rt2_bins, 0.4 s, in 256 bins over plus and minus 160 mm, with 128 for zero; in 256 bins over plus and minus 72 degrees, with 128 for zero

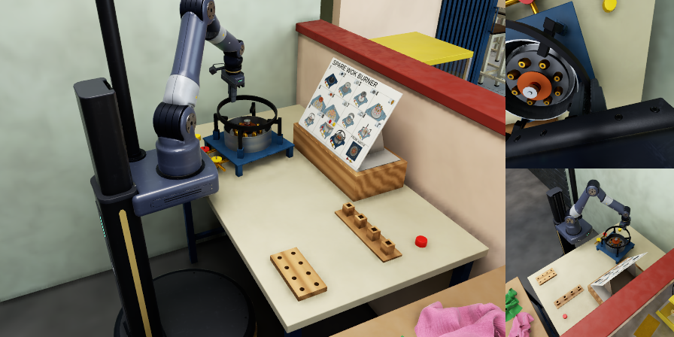R 421 346 208, -2 12 -99, -10 99 12, 7. Base. Camera -318 -1274 965, 39 76 -53, 88 -47 -2

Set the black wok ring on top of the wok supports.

0 128 130 106 115 127 128 255 128 128 128
